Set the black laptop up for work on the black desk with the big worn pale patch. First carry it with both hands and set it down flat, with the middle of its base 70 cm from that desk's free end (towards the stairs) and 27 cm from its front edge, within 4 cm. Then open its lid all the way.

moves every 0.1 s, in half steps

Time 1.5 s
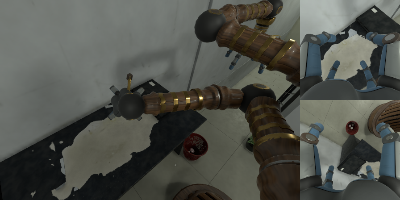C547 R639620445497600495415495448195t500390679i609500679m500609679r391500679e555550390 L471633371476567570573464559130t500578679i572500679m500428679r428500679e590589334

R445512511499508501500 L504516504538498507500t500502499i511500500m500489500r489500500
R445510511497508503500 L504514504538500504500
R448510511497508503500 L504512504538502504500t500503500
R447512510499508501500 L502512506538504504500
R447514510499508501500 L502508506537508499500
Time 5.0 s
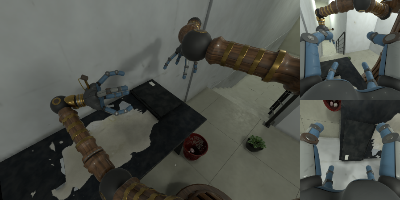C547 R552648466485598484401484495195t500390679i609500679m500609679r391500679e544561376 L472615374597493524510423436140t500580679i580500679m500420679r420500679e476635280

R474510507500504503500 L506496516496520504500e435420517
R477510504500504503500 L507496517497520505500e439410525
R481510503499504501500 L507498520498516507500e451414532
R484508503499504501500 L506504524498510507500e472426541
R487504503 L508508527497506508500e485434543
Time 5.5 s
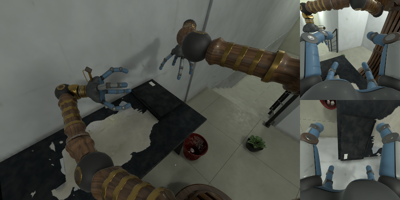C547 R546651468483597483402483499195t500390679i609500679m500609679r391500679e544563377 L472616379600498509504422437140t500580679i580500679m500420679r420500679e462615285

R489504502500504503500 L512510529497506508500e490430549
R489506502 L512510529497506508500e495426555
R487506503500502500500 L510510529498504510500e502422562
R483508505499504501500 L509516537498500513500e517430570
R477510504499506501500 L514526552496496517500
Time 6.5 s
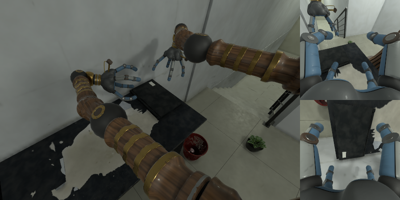C547 R533658472480596482402481508195t500390679i609500679m500609679r391500679e547566381 L478635412594528521535424446140t500580679i580500679m500420679r420500679e471591313

R473514503500504503500 L523556568497472527500
R476512503499504501500 L520552568498470525500
R480512502500504500500 L520550568498468525500
R483510502501504501500 L520550565498468525500
R483510502 L520546562500470524500
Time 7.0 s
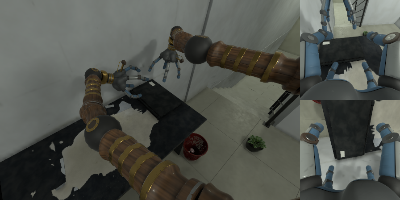C547 R526662473479596483403481511195t500390679i609500679m500609679r391500679e549569383 L482651432576550542564434461140t500580679i580500679m500420679r420500679e468597306

R487508503 L516542555502474520500
R489508502 L516534545500478516500
R492506499 L514526533501482513500
R496502498 L509512516
L504500502501496501500
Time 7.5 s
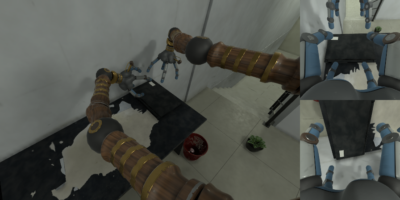C547 R523664474479596483403480511195t500390679i609500679m500609679r391500679e550570384 L484659442564557552576442471140t500580679i580500679m500420679r420500679e468600306

hold
hold
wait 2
R503496497 L504496496
R504496496 L506496495
R503496495 L505496493
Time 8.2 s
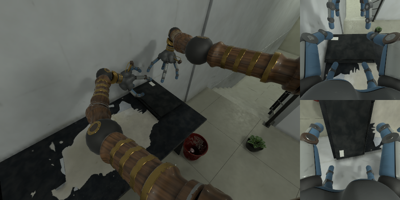C547 R524664474479596483403480511195t500390679i609500679m500609679r391500679e550570384 L485659442563557552576442471140t500580679i580500679m500420679r420500679e468600305

hold
hold
hold
R501500499 L503500497
R501508499e512522513 L503506497e510502515
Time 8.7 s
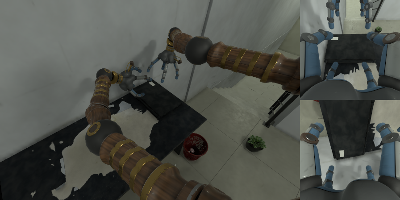C547 R524664474479596483403480511195t500390679i609500679m500609679r391500679e550570384 L485659441563557552576442471140t500580679i580500679m500420679r420500679e468600304

R503520497e511534512 L502520496e508516515
R502534496e511544512 L500532497e509532513
R500542497e511552512 L500542497e513542515
R501550499e512556513 L503550497e517546517
R503550497e512554513 L503550497e516546515
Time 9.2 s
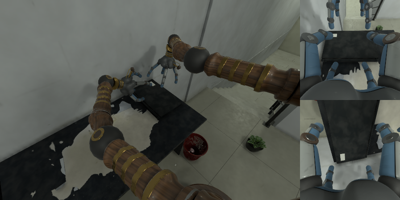C547 R524676474479596483403481511195t500390679i609500679m500609679r391500679e550581384 L485671441564557552576442471140t500580679i580500679m500420679r420500679e468609305

R502542496e511550512 L502542496e512542513
R500536497e511548512 L502536496e511538512
R500534497e511548512 L502536496e512538513
R503536497e511548512 L502536496e512538513
R503538497e511546512 L502536496e512538513
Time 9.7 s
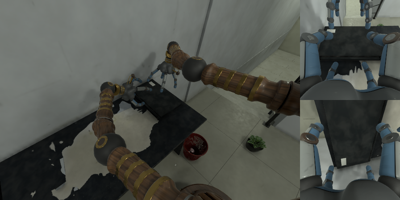C547 R524687474479596483403480511195t500390679i609500679m500609679r391500679e550592384 L485682441563557552576442471140t500580679i580500679m500420679r420500679e468621305

R503536497e511544512 L501534499e512536513
R501536499e511548512 L503538497e512538513
R500536497e511548512 L502538496e511538512
R502536496e511546512 L502536496e511538512
R502530496e509542510 L500528497e508534512
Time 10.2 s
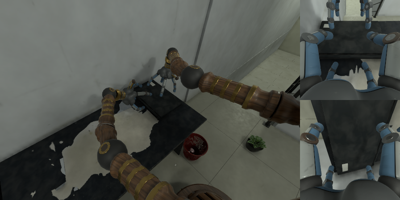C547 R524698474479596483403480511195t500390679i609500679m500609679r391500679e550603384 L485693441563557552576442471140t500580679i580500679m500420679r420500679e468632305

R501518499e508536509 L503518497e506528510
R501506499
hold
hold
L502500496
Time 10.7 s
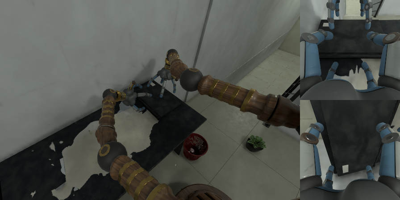C547 R524699474479596483403480511195t500390679i609500679m500609679r391500679e550607384 L485694441563557552576442471140t500580679i580500679m500420679r420500679e467635304

hold
L501500499
R501502499 L504502499
R503504497 L507504502
R504504499 L507506502
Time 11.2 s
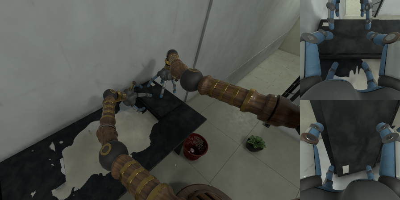C547 R524700474479596483403480511195t500390679i609500679m500609679r391500679e550607384 L486695442564557552576442471140t500580679i580500679m500420679r420500679e468636305

R503504500 L507506502
R504506499 L505506503
R503506497 L507506502
R501506499 L507508502
R500506497499500499500 L507508502
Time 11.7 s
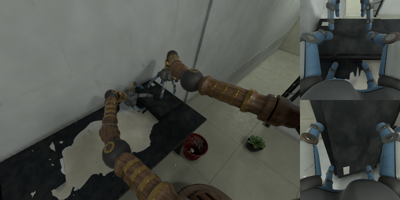C547 R524702474479596483403481511195t500390679i609500679m500609679r391500679e551608385 L487698444564557552576442471140t500580679i580500679m500420679r420500679e471636308

R502508496 L507506499
R502508496 L503508497
R500508497 L500508497
R501508499 L502508496
R501510499 L504508496
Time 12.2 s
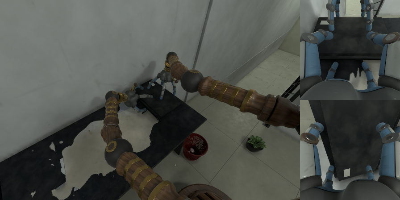C547 R524705474479596482402481512195t500390679i609500679m500609679r391500679e552610386 L487701444563557552576442471140t500580679i580500679m500420679r420500679e472637309

R500508497 L503508497
R500506497 L502506496
R501506499 L502506496
R503506497 L502506496
R502506496 L502508496
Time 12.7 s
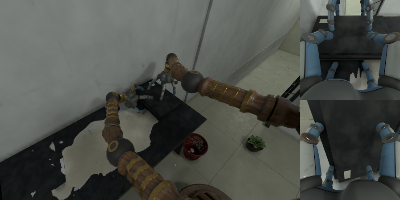C547 R524708474479596482402481511195t500390679i609500679m500609679r391500679e553612386 L487703444563557552576442471139t500580679i580500679m501421679r421501679e474638310

R500508497 L502510496
R501496499 L503496497
Lm497497501r498497501
Lm498497500r498497500
L503498495r499498500
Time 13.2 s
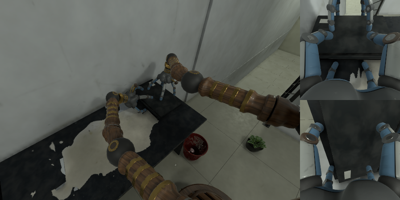C547 R524708474479596482402481512195t500390679i609500679m500609679r391500679e553612386 L487703444563557552576442471139t500580679i580500679m500421679r421501679e474638310

Lr499498500
hold
R499498496 L503498497
R493502493 L508492501m498498500r498499500
R489504488 L514488504
R485502484501498501500 L521492508m499500500r499500500
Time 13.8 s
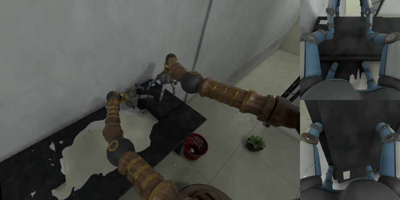C547 R523708473479596482402481512195t500390679i609500679m500609679r389500679e552612385 L489702445563557552576442471141t500580679i580500679m499419679r420499679e474638310

R481502479 L523498511500502500500m501501500r500501500
R479502476499496501500 L526500514500504500500r501501500
R475502474t500504502r505504502 L534500518r503501501
R472500471497498503500t500507503r508505504 L538500519504504499500m505505501
R471500470t500510504r511511505 L543502518r507502502
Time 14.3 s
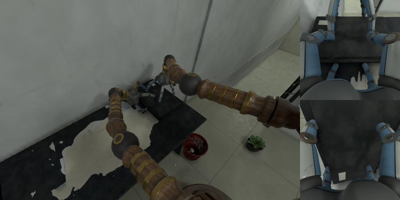C547 R521709470481597484402482508195t500381675i609500679m500609679r381489674e549612382 L490701447562561548577444472145t500580679i580500679m493415677r414498677e479634316

R472500474t500514505r515514506 L540504515509502492500m507508502r509503502
R472498477494500502500t500516506r518517508 Lm508509502r511505503
R472492477t500518506r520519508 L539500511m508511502r513506503
R472486477t500519507r522521509 L538494509m509512502r514506503
R472480477t500521507r524522509 L538486509m510514503r516507503
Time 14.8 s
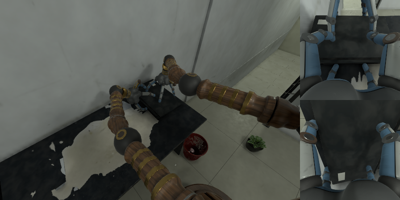C547 R521708470481597484402482508195t500382676i609500679m500609679r380489674e549612381 L491701448562564546578444472147t500580679i580500679m492413678r413497678e480633318

R470472476t500522507r526523509 L536478511m512516503r517507503
R469462477t500523507r527523509 L535468509m514519502r518508502
R469458477t500523507r528523509 L535458509m517522502r521510502
R472458477t500522506r529520508 L535450509m519527501r524510502
R474460477t500521506r530521508 L536448508m519529501r528514502
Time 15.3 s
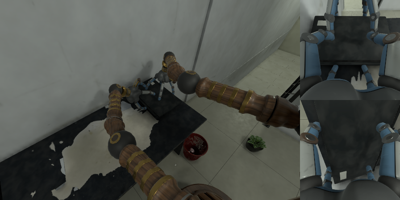C547 R520702470481597483402483510195t500389678i609500679m500609679r383497676e547607380 L491696448561563548579445473152t500580679i580500679m491408678r409489678e475632314

R474464477r532521508 L538454509m520531500r530516501
R472472477t500520506r533521508 L536462511m521533500r532518501e520496520
Rt500520505r534521507 L538472512m521535499r533519500
Rr535521507 Lm521536498r534520499
R470492476t500520505r536521507 Lm522537498r535520499
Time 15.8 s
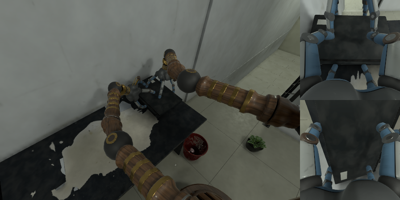C547 R521698470482597484402483510195t500390679i609500679m500609679r385499677e546605379 L490693448561563548579445473148t500580679i580500679m495412678r412492678e473630313

Rr537522507 Lm523538497r536520498
Rr538522507 L542476514m523538496r537521497
Rr539522508 Lm523538496r537522497
Rr540522508 Lm522538495r537522496
Rt500520505r541522508 Lm521538496r537523496
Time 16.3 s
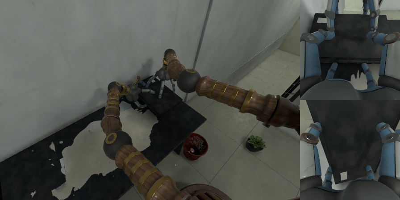C547 R521698470482597484402484511195t500390679i609500679m500609679r385499677e546605379 L490693447560564548579445473143t500580679i580500679m501417678r417497678e472630312

Rr542523508 L546478516r537522496
Rr543523508 Lm519537496r537522496
Rr544523508
R461492468r545524507 L546476513r537520495
R453492456t500521505r546524507 L540476502m518535495r537519495
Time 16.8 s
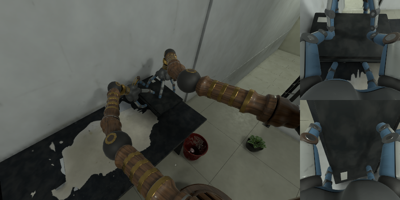C547 R521698471482597484402484511195t500389679i609500679m500609679r386499677e546605379 L489693447560564548580446473139t500580679i580500679m502421678r419502678e472630312

R445490444r547524507 L529476490m518535496r537518495
R438488432 L522476480m517534496r537517495
R432488426r548525507 L517476474
R428490419t500522506r549525507 L512476468r538516495
R424490415r550525507 L508478464m517534496
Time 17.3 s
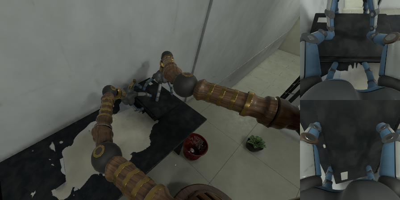C547 R515697460482597484402484511195t500389678i609500679m500609679r387499677e540604369 L483692437560564548580446473139t500580679i580500679m501421679r419502679e462633300

R421490407 L504478456512504484500r538515495e485528462
R417488400r550525506 L500478452m516534496e484526458
R410488392495490507500t500523506r551525506 L493476444512504484500r539514495
R408488387 L491478439
R407490382 L488480436
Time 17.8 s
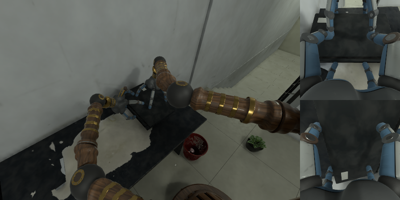C547 R501697441482597484402484511195t500389679i609500679m500609679r388500678e531601351 L470691417559565548580446474140t500580679i580500679m501420679r419502679e451635280

R407490382r551525506 L487482437m515534496r539513495e493532447
R407490382t500523506r552524506e482500428 L487482437512504484500
R407488382494490508500t500524506e486500430 L487482437m515534497
R408490381 L488484438r540512496
R408490381 L488486438m514534497
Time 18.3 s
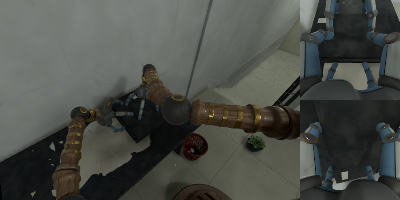C547 R485696418482597484402484510195t500390679i609500679m500609679r388501678e526600331 L454690393558565549581447475141t500580679i580500679m501419679r419501679e444636258

R410492380 L488488438r540513495
R410490380 L485486438e507536459
R408488378 L485488438m514536496r541513495e507532462
R408488378t500524506 L485490438e509530465
R410488380495490510500 L487490440m514537496e512528471
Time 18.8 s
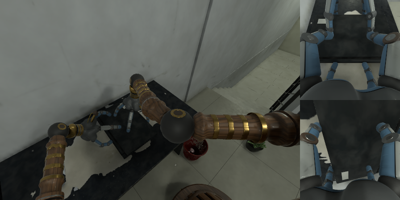C547 R469697394483597484402484510195t500389679i609500679m500609679r389501679e525600314 L438690369558565549581446475142t500580679i580500679m500418679r419500679e442638239

R412490380t500525506r550523505 L487490443512504484500r541513494e513530475
R416490384 L490492447m514538495r541513494e513528481
R420490392 L494492454e510526491
R426490398r550522505 L498492462e510526496
R429490402 L503494468m514539495e511526501
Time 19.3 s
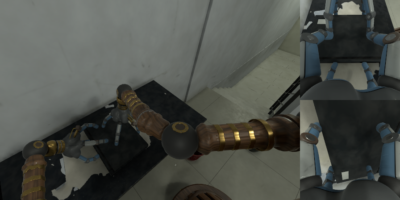C547 R454698374483597484402484509195t500389679i609500679m500609679r390501679e526600303 L424690347558565550581447476142t500580679i580500679m501418679r419500679e442637225

R435496408t500526506 L506500473r542513493e511528509
R439502413 L508506479m513540495e512530516
R443504420 L513510488m513540494e512528519
R446504427 L519510494
R452506433r550521506 L524510500m513541494
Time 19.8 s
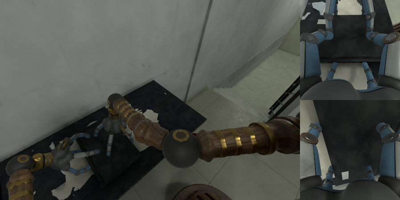C547 R446702361483597484402484509195t500389679i609500679m500609679r390501679e526603298 L415694335558565550581447476142t500580679i580500679m501418679r420500679e443638220

R457504439497492508500 L528512507
R465504451 L534512518m513542494
R471502459t500526506 L539512527r542512493
R477502465r549521505 L541510528
R476500467t500527506 L538508528514506482500m512543494
